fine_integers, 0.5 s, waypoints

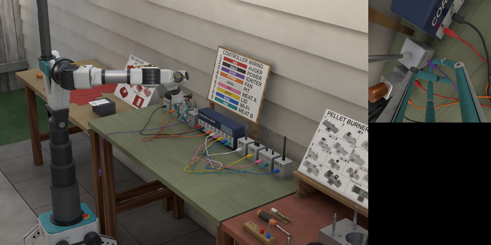R 719 -155 52, 42 3 -91, -91 -6 -42, 40, tips 0 53 154, 9 9 201, -11 9 202. Base. Camera -788 -2753 1330, 45 80 -40, 87 -50 0
71946,-15511,5170,-20395,19133,-4226,4048,0,5321,15448,939,863,20082,-1054,916,20151,0,0,0

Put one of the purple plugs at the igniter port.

72561,-15493,5262,-20442,19002,-4265,2821,0,5315,15447,-591,274,19554,601,441,19606,62,81,0
